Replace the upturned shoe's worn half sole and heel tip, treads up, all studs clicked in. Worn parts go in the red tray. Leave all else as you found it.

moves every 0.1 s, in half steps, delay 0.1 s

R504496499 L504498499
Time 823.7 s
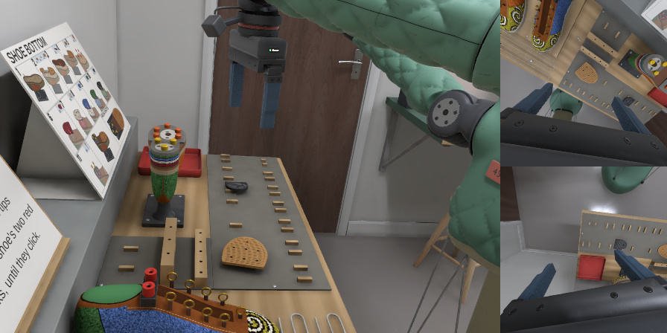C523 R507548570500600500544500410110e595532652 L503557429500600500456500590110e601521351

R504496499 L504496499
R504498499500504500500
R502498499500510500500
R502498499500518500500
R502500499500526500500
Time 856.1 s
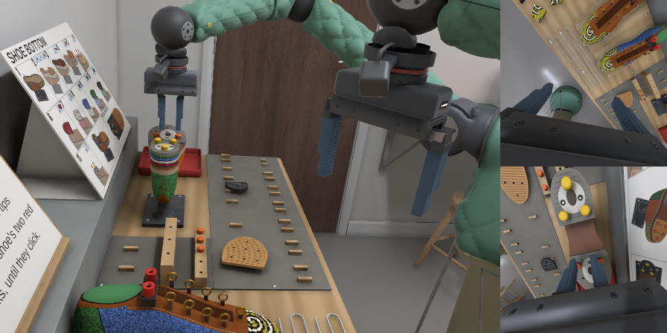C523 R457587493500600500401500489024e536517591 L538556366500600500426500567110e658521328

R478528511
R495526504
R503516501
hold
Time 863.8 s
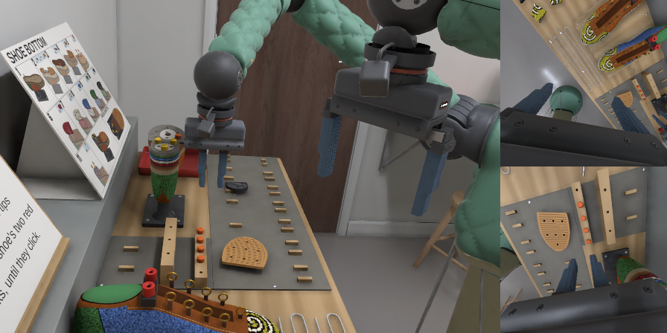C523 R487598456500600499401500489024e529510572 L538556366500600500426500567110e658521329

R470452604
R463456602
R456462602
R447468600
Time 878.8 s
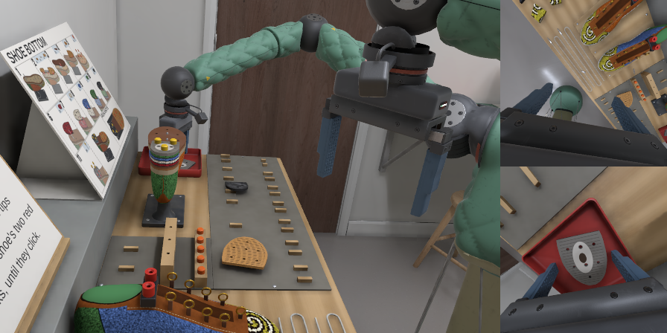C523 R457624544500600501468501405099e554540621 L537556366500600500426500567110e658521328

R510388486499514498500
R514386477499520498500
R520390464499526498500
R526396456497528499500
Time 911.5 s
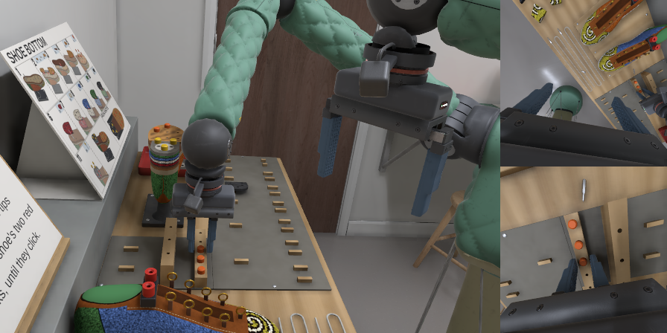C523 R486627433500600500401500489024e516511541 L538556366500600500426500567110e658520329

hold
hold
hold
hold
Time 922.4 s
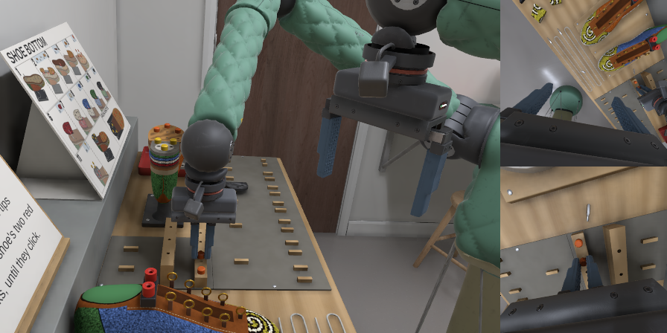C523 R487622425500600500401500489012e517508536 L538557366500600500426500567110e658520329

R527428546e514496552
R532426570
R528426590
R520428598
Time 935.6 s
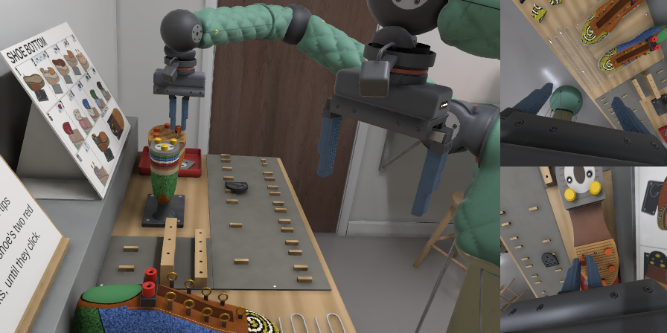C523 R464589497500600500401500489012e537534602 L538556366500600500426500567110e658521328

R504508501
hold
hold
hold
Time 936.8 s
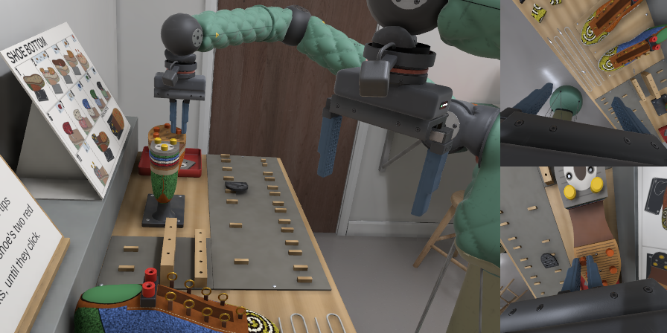C523 R465591497500600500401500489012e536534602 L538556366500600500426500567110e658521328

R503520501
R503518501
R504514501
hold
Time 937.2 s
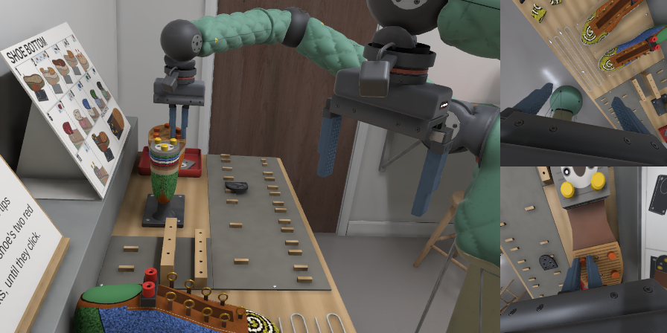C523 R465594497500600500401499489012e536535602 L538556366500600500426500567110e658521328

R504504501
R504494501
R504490501
hold
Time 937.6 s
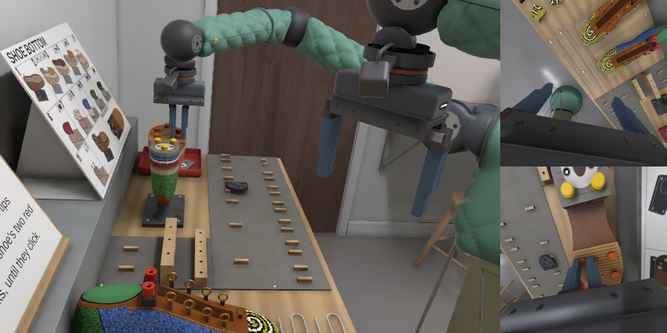C523 R465594497500600500401500489012e536535602 L537557366500600500426500567110e658521329

hold
hold
R504494501
R504496501500500500512
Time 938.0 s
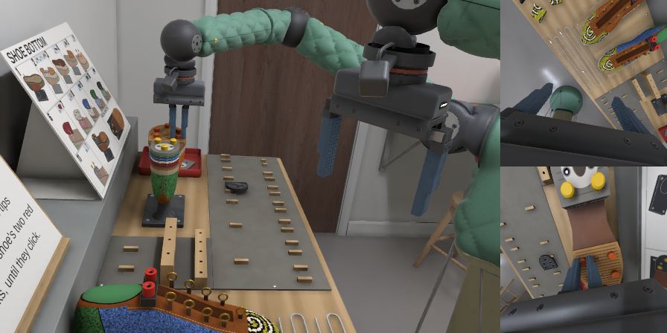C523 R465594497500600500401500489012e536535602 L538556366500600500426500567110e658521328

hold
hold
hold
R503494503
R504482501
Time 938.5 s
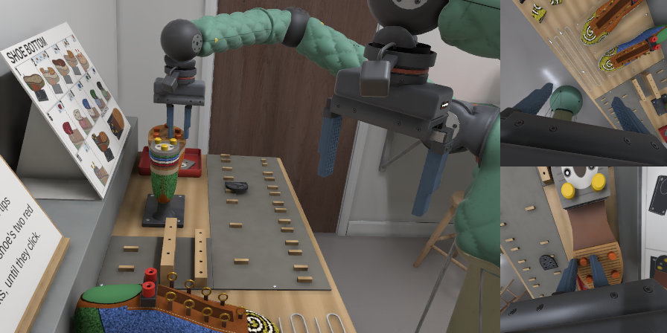C523 R465593496500600500401500489024e536535602 L538556366500600500426500567110e658521328

R505466494e487500485
R505456469e479482467
R506454439e475444441
R508462418e478408417
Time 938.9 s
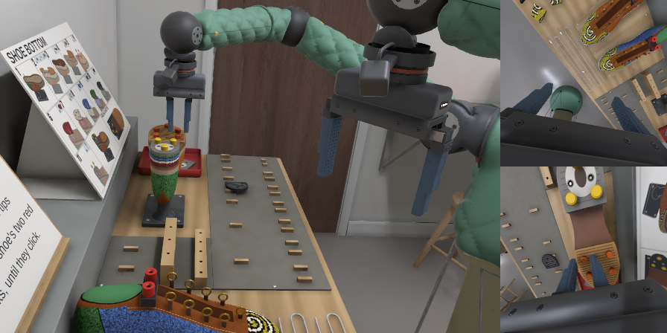C523 R465587492500600500401500489024e534530597 L538556366500600500426500567110e658521328

R508468405e477408405
R509484415
R506498433
R504514465
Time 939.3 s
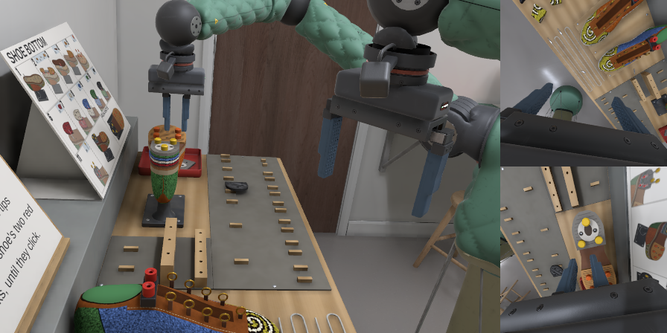C523 R466583475500600501401500489024e531515582 L538557365500600500426500568110e658521329

R502526487
R504522501
R504508501
hold
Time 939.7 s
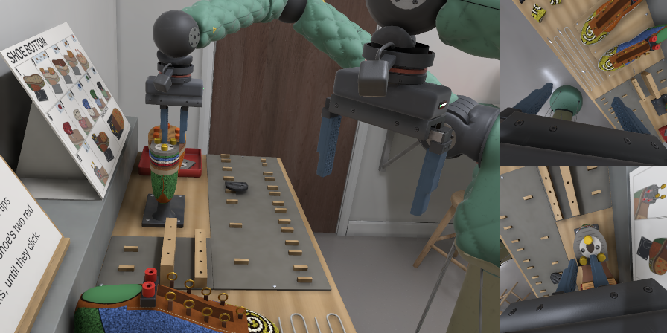C523 R466588472500600500401500489024e530516581 L537556366500600500426500568110e658521329

hold
hold
hold
hold
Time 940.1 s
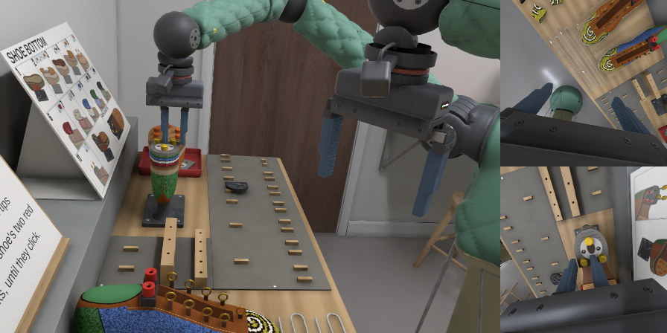C523 R466587471500600500401500489024e530516581 L538556366500600500426500567110e658521329

hold
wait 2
R503496501
R501496502500500500475
hold
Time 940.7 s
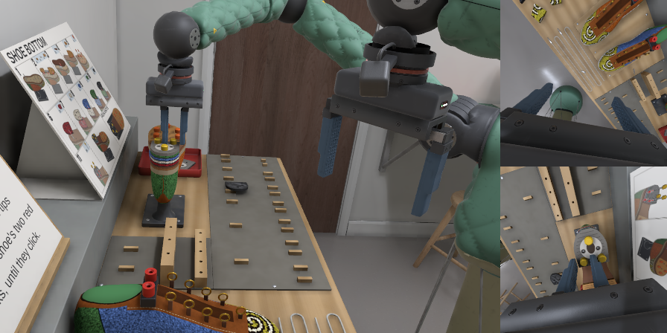C523 R466587471500600500401500489024e530516581 L538556366500600500426500567110e658521329

hold
hold
R503492501
R503476501
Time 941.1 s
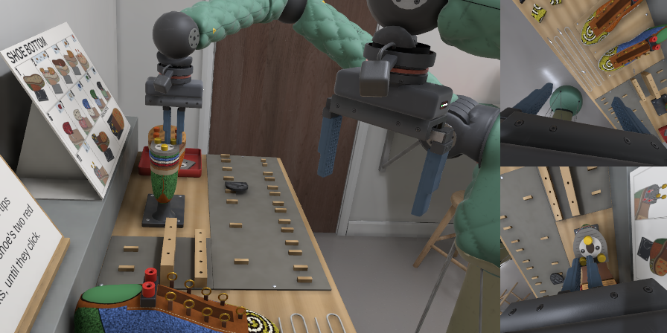C523 R466587471500600500401500489012e530516581 L538556366500600500426500567110e658521329

R504456501
R504436501
R508428500
R518438492
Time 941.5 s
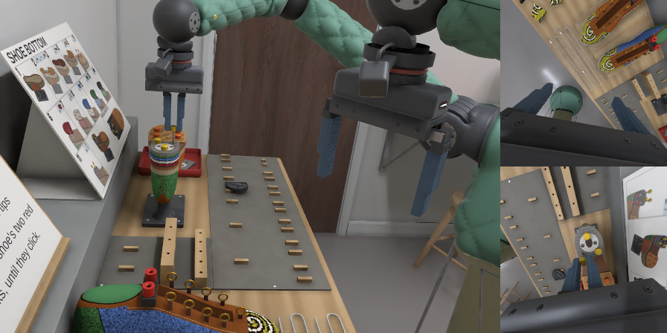C523 R466577471500600500401500489012e532512580 L538556366500600500426500567110e658521329

R534460481
R551498461
R559530440
R547558429
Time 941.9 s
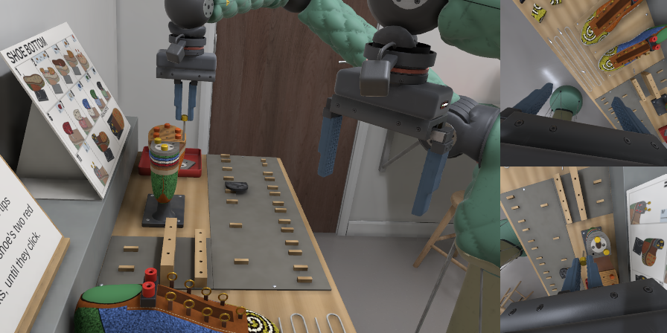C523 R474575464500600500401500489012e533507576 L538556366500600500426500567110e658521329

R526574423
R500584425
R480586431
R468584443
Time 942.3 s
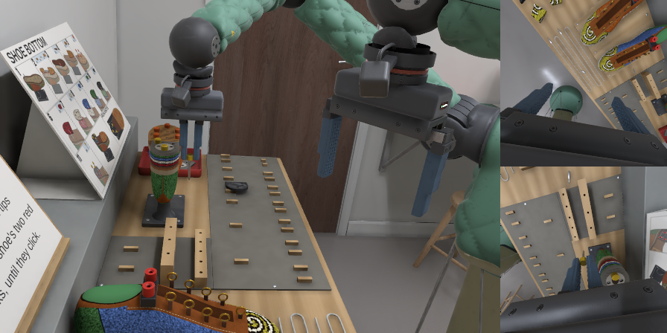C523 R475592448501600501401501489012e526505561 L537557366500600500426500568110e658521329

R467578456
R478564476
R491544492
R500520500
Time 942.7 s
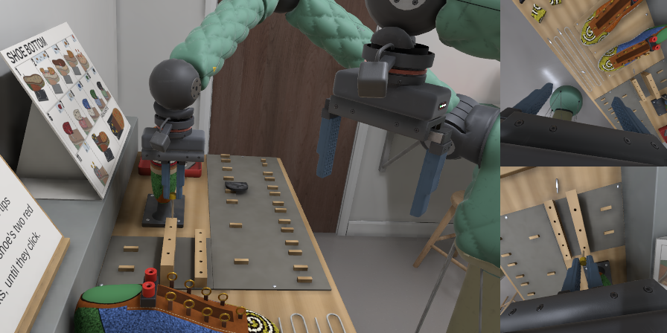C523 R470606442500600500401501489012e521508552 L537557366500600500426500568110e658520329

R503504501
hold
hold
hold
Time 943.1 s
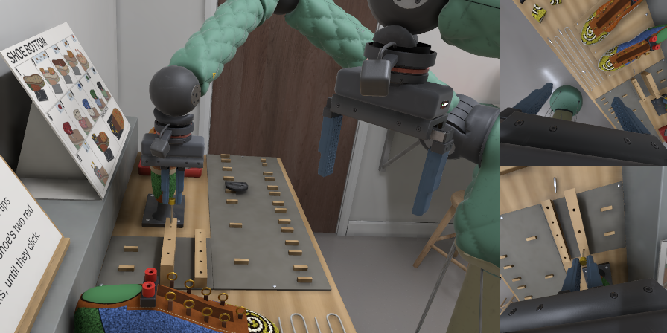C523 R470607442500600500401500489012e520509552 L538556366500600500426500567110e658520329

hold
R503496501
R503496501
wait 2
R502498499
R503504501
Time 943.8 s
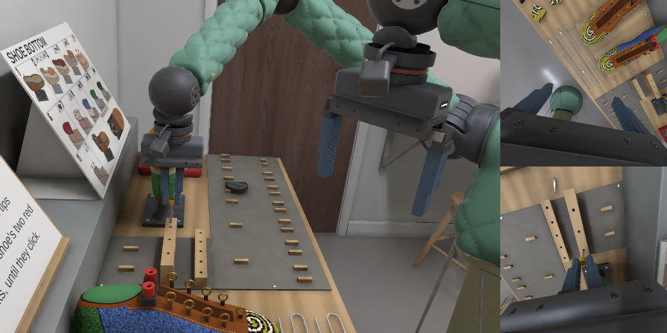C523 R470607442500600500401500489012e520509552 L538556366500600500426500567110e658520329

R503508501
R503508501
R503508501
R503508501
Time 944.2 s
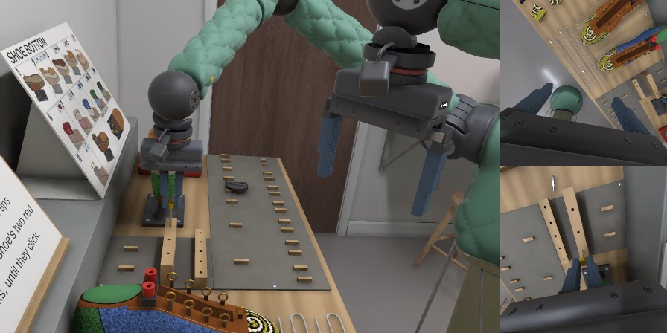C523 R470610442500600500401500489012e520509551 L538556366500600500426500567110e658520329

R503506501
hold
hold
hold
R504516501
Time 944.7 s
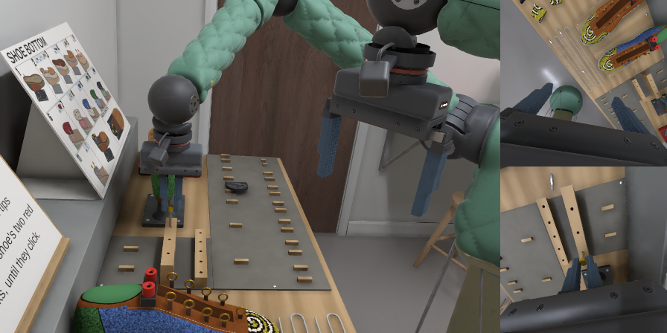C523 R470611442500600500401500489012e520510551 L538556366500600500426500567110e658520329

R504536501
R503544501
R502534499500500500512
R503518501
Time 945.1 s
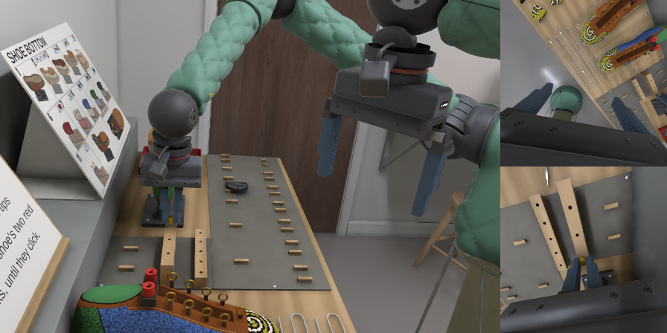C523 R470619442501600500401501489019e518512549 L537557366500600500426500567110e658521329

hold
R504496501
R504492499
R502474499e495506491
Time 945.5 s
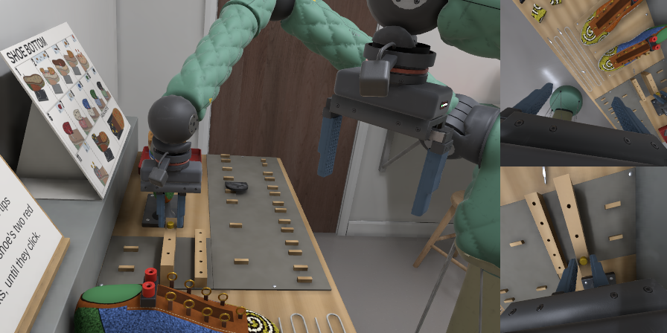C523 R470620442500600500401500489024e517512549 L538556366500600500426500567110e658520329

R503448501e501498497
R502416506e510486505
R499394511e515478508
R495384518e517478516
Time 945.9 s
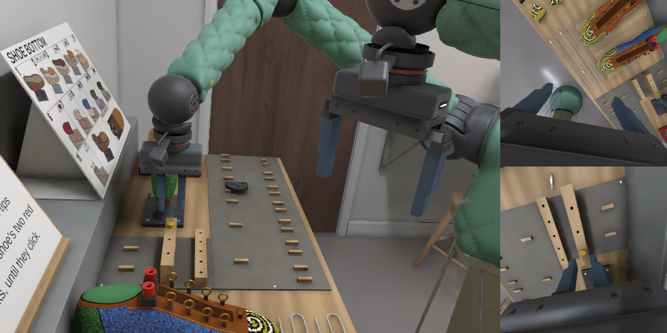C523 R469605443500600500401500489024e521509553 L538556366500600500426500567110e658521329

R490386528e517482520
R481392546
R475408562
R467430582
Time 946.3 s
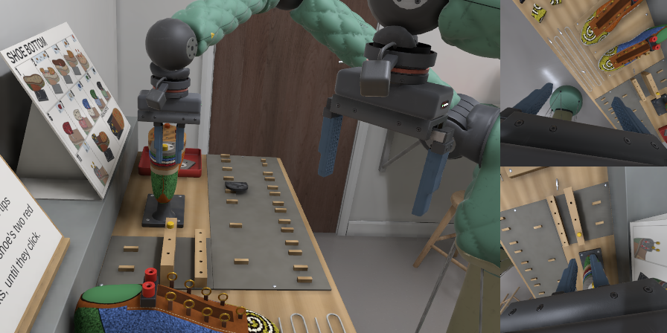C523 R465584452500600500401500489024e526506563 L538557366500600500426500567110e658520329

R464460593
R467496588
R473526569
R486540536
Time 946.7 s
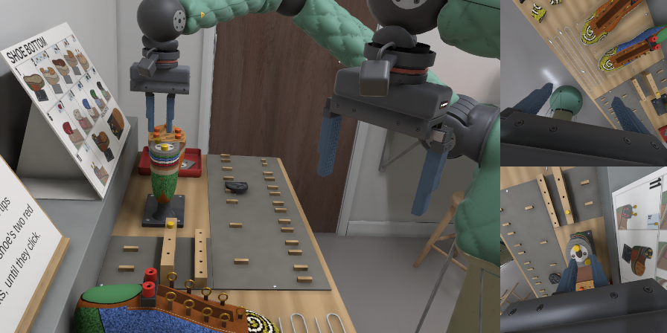C523 R458582469501600499401501489024e528513575 L538556366500600500426500567110e658521329

R497536511
R504520501501500502500
hold
hold
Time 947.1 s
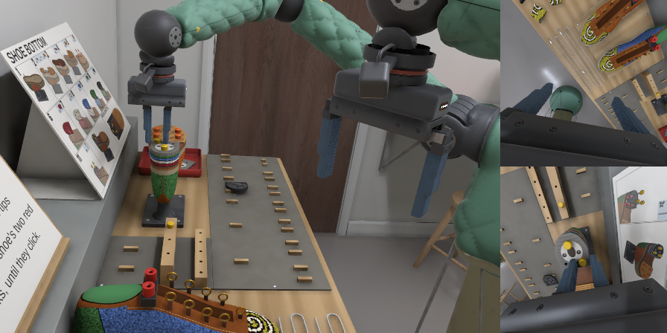C523 R457588470500600500401500489024e528515576 L538557365500600500426500567110e658521328

hold
R503496501500500500475
hold
R504496499
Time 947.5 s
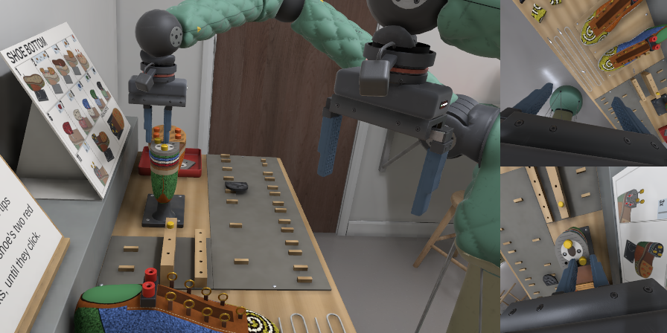C523 R458587471500600500401500489013e528515576 L538556366500600500426500568110e658521329

hold
R504494499
R504478501
R504456501
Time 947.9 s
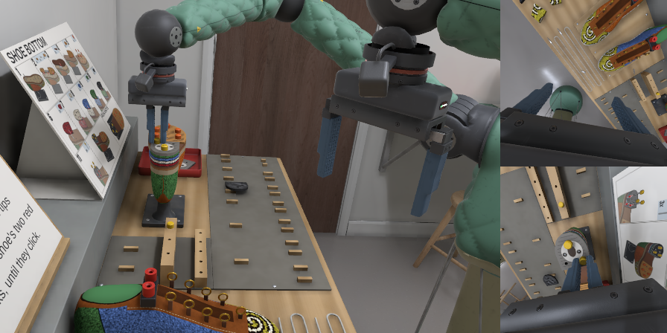C523 R458586471500600500401500489012e528514576 L537557366500600500426500568110e658521329

R502436499
R503426497
R510426484
R516438466
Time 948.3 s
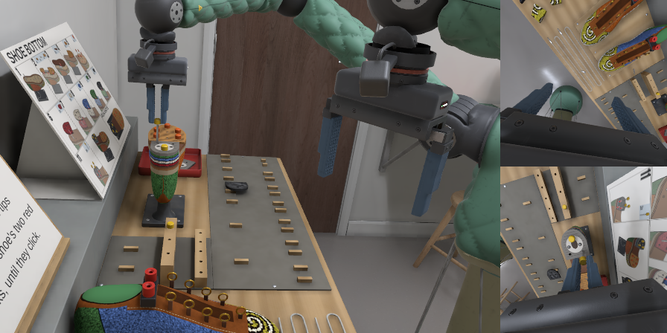C523 R458573469500600500401500489012e530509575 L538556366500600500426500567110e658521328

R527464437
R533490412
R536518401
R537538403e473488412
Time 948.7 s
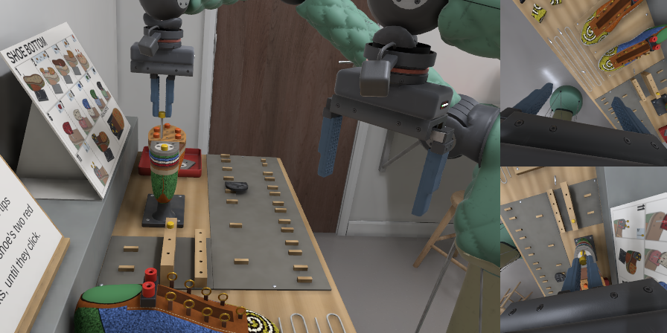C523 R464570453500600500401500489012e529501561 L538557366500600500426500567110e658521329

R534558414e468500418
R531572423e469506420
R525582438e467514427
R524594449
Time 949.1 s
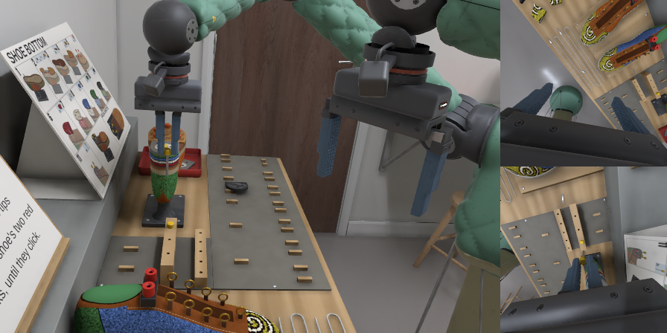C523 R469585436500600500401500489012e525501548 L538557366500600500426500568110e658521329

R516598466
R511594480
R506572492
R504546499
